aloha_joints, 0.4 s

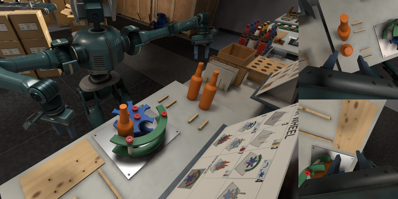R joints 129 65 -123 102 -74 90 85, 432 -361 214, -1 0 -100, -80 -60 1, 48. L joints 123 84 -96 96 -79 95 -10, 431 459 306, 34 -16 -93, -41 -91 0, 60. Torso joints 368. Base. Camera 919 -362 724, -57 49 -65, 63 78 3
[2.144, 1.464, -1.667, 1.674, -1.379, 1.655, -0.171, 0.54, 2.249, 1.141, -2.145, 1.780, -1.296, 1.578, 1.487, 0.44, 0.368, 0.000, 0.000, 0.000]

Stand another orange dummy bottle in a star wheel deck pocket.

[2.109, 1.464, -1.683, 1.686, -1.389, 1.604, -0.169, 0.54, 2.248, 1.139, -2.145, 1.779, -1.295, 1.577, 1.487, 0.44, 0.368, 0.000, 0.000, 0.000]
